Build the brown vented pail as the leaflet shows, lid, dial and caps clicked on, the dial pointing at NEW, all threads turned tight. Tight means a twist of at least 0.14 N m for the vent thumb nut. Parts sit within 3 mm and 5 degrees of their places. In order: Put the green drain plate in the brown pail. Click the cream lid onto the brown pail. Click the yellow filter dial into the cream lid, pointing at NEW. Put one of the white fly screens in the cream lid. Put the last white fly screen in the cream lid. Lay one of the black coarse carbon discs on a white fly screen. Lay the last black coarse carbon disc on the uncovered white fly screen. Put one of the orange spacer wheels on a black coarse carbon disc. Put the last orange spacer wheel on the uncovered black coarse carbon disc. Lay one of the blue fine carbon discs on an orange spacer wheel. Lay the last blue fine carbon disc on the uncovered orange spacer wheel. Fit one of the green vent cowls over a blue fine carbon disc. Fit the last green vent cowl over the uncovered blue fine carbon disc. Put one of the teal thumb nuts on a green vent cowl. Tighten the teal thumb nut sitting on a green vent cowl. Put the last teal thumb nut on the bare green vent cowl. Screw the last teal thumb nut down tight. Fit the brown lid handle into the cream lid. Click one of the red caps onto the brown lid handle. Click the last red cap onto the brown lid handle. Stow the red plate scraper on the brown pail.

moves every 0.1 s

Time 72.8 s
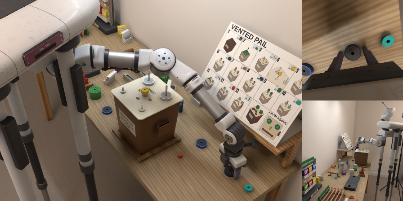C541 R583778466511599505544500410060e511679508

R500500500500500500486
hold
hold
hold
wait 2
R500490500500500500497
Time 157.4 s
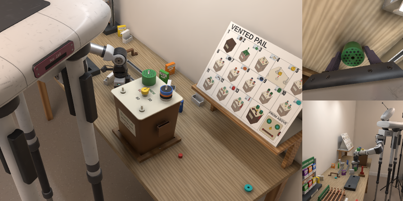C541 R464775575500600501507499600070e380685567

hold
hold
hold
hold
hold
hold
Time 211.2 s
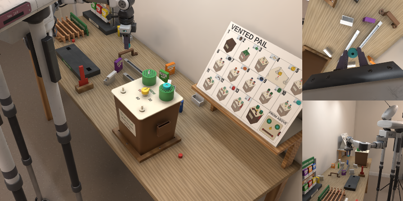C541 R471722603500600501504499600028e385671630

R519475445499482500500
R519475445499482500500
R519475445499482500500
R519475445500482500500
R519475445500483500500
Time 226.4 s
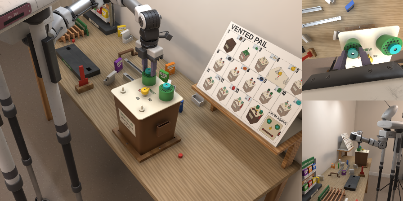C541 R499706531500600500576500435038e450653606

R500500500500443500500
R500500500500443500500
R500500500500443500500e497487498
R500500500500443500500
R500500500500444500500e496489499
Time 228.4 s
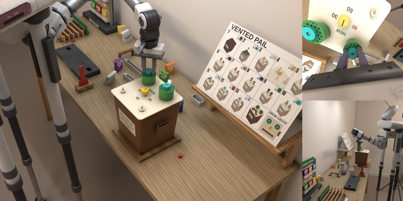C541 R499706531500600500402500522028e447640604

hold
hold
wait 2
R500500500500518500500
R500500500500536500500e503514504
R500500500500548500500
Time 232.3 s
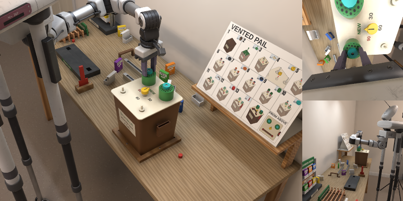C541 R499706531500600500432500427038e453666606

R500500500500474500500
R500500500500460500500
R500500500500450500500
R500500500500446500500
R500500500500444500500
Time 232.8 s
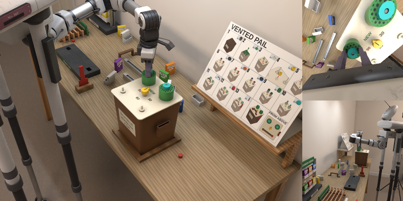C541 R499706531501600500500500400038e452662606

R500500500499444500500
R500499500499444500500
R500500500500444500500
R500500500500444501500e498491500
R500500500500445500500
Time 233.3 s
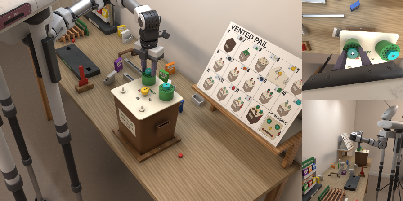C541 R499706531501600500586500450038e451655606

R500500500500445500500
R500500500500444500500
R500500500500444500500
R500500500499444500500
R500500500499444500500
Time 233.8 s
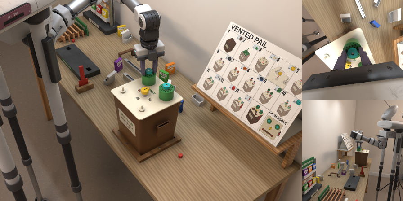C541 R499706531500600500587499549038e449647605

R500499500500444500500
R500499500500445500500e498492498
R500500500500445500500e501504501
R500500500500444500500
R500500500500444501500e500500500
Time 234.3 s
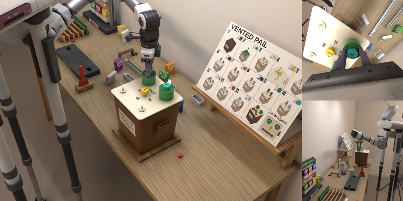C541 R499706531500600500503500600038e448643604

R500500500500444500500e500502501
R500500500500449500500
R500500500500458500500e500499500
R500500500500472500462e502510503
R500501500500488500500
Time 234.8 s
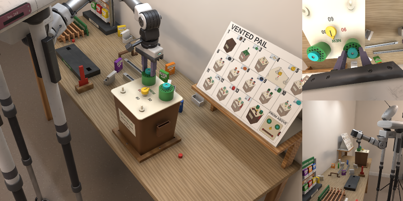C541 R499706531500600500428500570038e448645605

R500501500500497500500
hold
hold
hold
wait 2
R500500500500518500500
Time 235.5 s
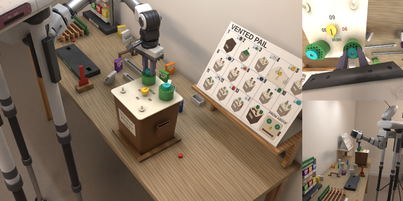C541 R499706531500600500426500568028e448645605

R500500500500536500500
R500500500500548500500
R500500500500553500500
R500500500500556500500e504516502
R500500500500557500500
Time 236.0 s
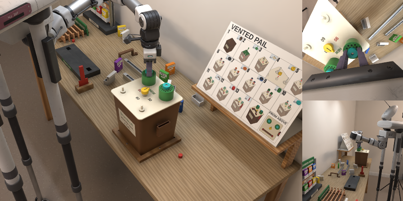C541 R499706531500600500503500600028e450652606

R500500500500557500500
R500500500500557499500
R500500501500556499500e502515502
R500500501500556500500
R500500501500557500500
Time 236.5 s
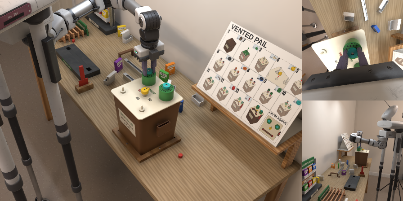C541 R499706531500600501589500546028e452659606

R500500501500557500500
R500500501500557500500e500504501
R500500501500555500500e498495501
R500500501500547500500
R500500501500537500500
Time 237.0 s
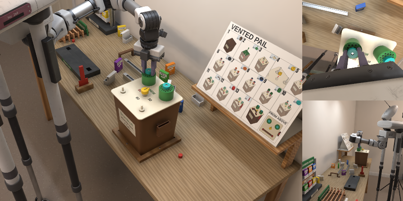C541 R499706531500600500587500451028e452661606

R500500501500527500500
R501500501500519500500
R501500500500516500500
R500500500499515500500
R500500500499515500500
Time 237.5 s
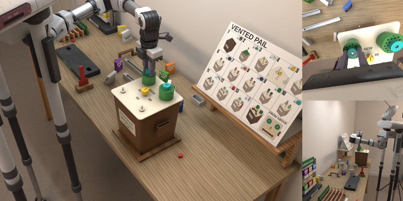C541 R499706531500600500561500421028e453663606

R500500501500515500500
R500500500500515500500
R500500500500515500500
R501500500500515500500e498493501
R501500500499514500500e496485501
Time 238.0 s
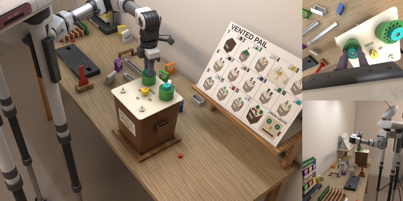C541 R499706531500600500537500407028e453663606

R500500500499511500500
R500500500500499500500e501502499
hold
hold
hold
hold
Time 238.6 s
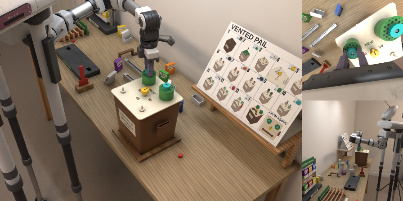C541 R499706531500600500533500406028e452661606

R500500500500506500500
R500500500500512500500
R500500500500510500500
hold
hold
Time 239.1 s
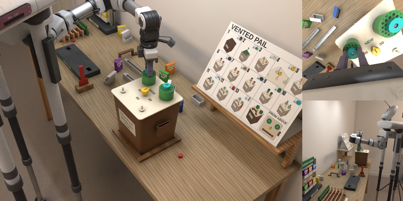C541 R499706531500600500522500402028e452662606

R500500500500501500511
hold
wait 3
R500500500500500500500
R500499500
R500490500
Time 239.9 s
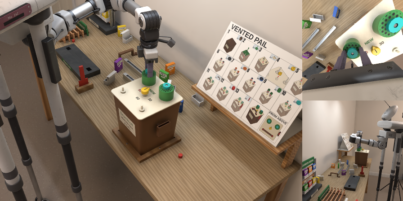C541 R499706531500600500522500402039e453662606

R500481501
R498480508e491480504
R496484518500499500500e482477510
R492490531500498500500e473486519
R489496541500497500500
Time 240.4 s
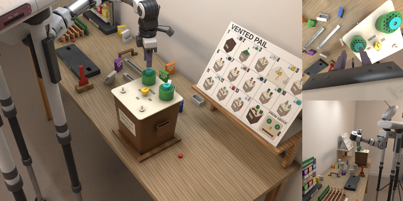C541 R497698539500600500523500403039e445654610

R487504551500496500500
R486510557500496500500
R486517558500496500500
R486523556500495500500
R487525555500495500500
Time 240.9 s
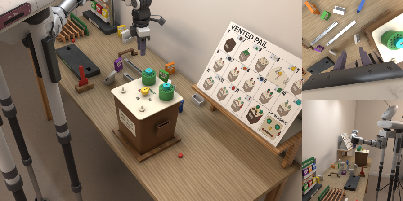C541 R489705568501600500531500405039e421661625

R487526555500495501497
R487526555500495501500
R486527555501494500500
R486526555501494500500
R486526555501494500495
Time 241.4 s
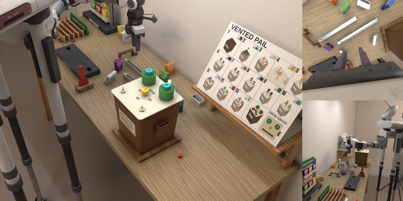C541 R481719598500600500540500408036e398671630

R487526555500494500500
R487527555500495500500
R487526555501495500500
R486526554501494500500
R486526554501495500500
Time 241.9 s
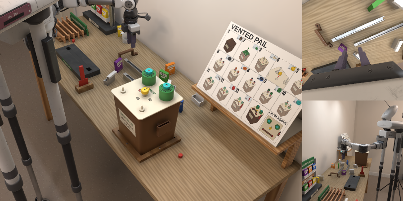C541 R473733627500600500550500413034e384677630

R487526555501495500497e488514498
R487526555500495500497
R487527554500496500500
R487526551501497499500
R489525546501497499500
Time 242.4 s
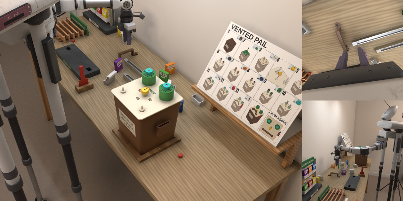C541 R465748656500600499556499417031e380684629

R492524532
R497523517501499500500
R500518507
R500511502
R500506500500500500500
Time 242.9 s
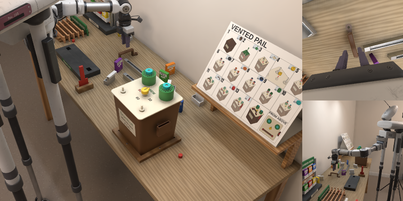C541 R462758666500600500558500419031e382688629

R501504499
hold
hold
R500500500
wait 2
R500507500500498500500
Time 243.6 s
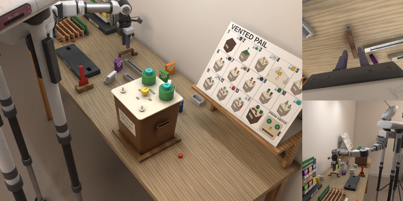C541 R462759665500600500558500419031e382689629

R500515499500497500500
R500521499
R500523500
R501520500
R500514500
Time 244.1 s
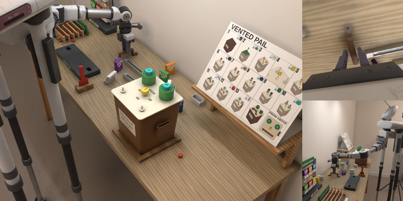C541 R463769665500600500560500420031e383694628

R500507500
hold
hold
hold
R500499500500500500469
hold
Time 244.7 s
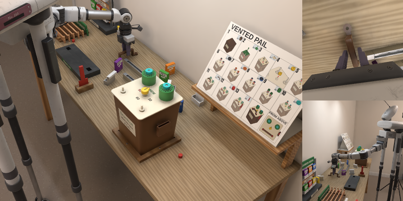C541 R463771665500600500560500420031e384695628

hold
hold
hold
hold
hold
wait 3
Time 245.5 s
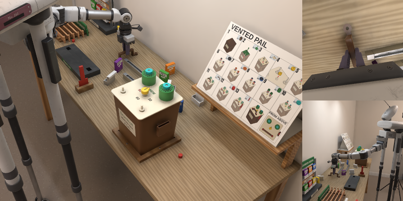C541 R463771665500600500560500420017e384694628

R500490500e498499500
R500478500
R500463500
R500452498
R501448490500498500500
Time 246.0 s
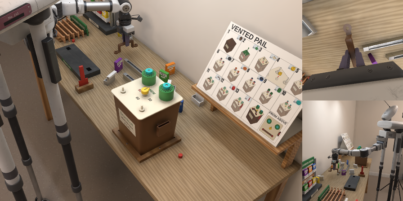C541 R463753664500600500560500420017e382688629

R502451479500496500500
R504459464500493500500
R505466452499490500500e493489500
R506471446499488500500
R506472444499486501500
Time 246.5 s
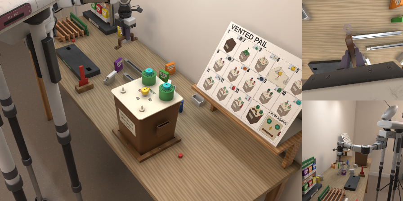C541 R466733642500600501573500432017e377679629

R506473443499485501500
R506472443499484500500
R506472443499484500500
R507472443499483500500
R507473443499482500500e520488502
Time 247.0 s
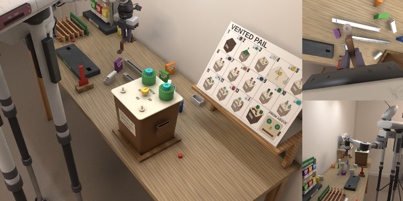C541 R469718612500600501590500457017e382671630

R506473444499482500500
R506473444499482501500
R506472443500481501500
R507472443500481500500
R507472444499481500500
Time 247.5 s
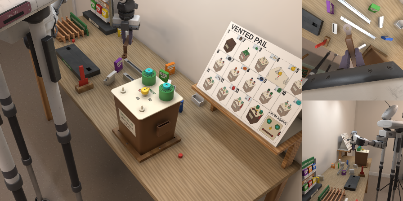C541 R473703581500600501600500490017e398660629

R507472443499481500500
R507473443499481500500
R507476442499481500500
R507480441499481500500
R507488439500482500500e544475474
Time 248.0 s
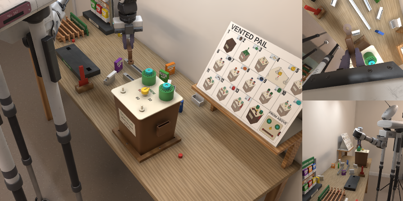C541 R477691550500600501597500525017e420642621

R507495438500483500500e550488471
R507498438499483500500e556502469
R507499438499484500500e554501465
R507501438499485500500e553504460
R506501440500487499500e547502457
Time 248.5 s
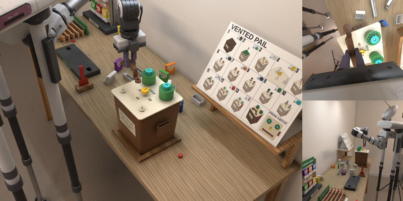C541 R482690517499600500585500552017e448640602

R505504449500489499500e536499461
R504509460499492500500e528505469
R503516475499495500500e522518482
R502522488e514520492
R501519497
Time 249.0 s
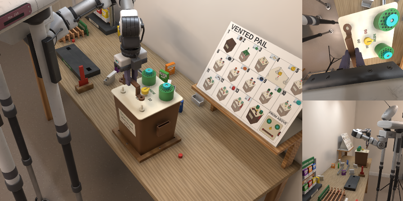C541 R484698501500600500580500561017e463645588

R500512500
R500507500
R500504500
hold
hold
R500500500
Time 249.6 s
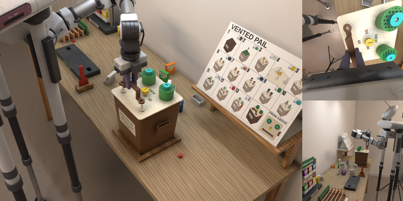C541 R484701501500600500580500560017e464647588

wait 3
R500501501
R500504501
R501505501
R501506501501500499500
R500506501
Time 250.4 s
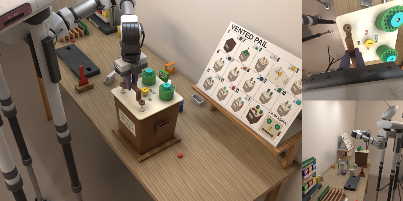C541 R484703502500600500580500560017e464647589

R500505500
R500505500
R500506500
R500506500
R500505500
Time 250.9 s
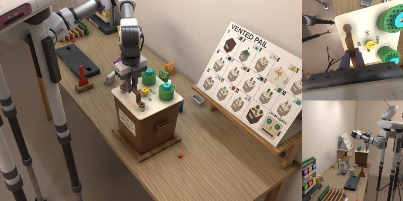C541 R484706502501600501580499560017e464648589

R500505500
R500506500
R500506500
R500505500
R500503500
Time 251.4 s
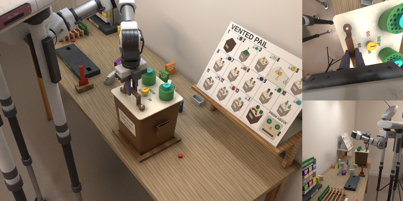C541 R484709502501600501580499560017e464650589

hold
hold
R500500500500500500511
hold
hold
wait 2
